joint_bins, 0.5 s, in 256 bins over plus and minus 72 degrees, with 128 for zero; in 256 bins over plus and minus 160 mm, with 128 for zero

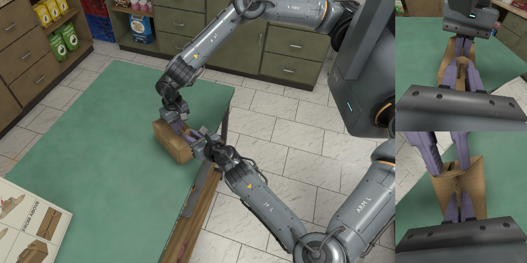R joints 106 -1 -137 61 -48 42 -149, 599 -47 105, -9 10 -99, 77 63 0, 8. L joints 62 46 -91 110 -1 -17 -111, 553 7 143, 60 -73 -35, -77 -64 0, 22. Torso joints 425. Base. Camera 504 636 919, 2 -64 -77, -100 -1 -2

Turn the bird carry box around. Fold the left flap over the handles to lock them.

128 128 128 128 128 128 128 0 128 123 129 123 127 128 129 59 128 128 128 128
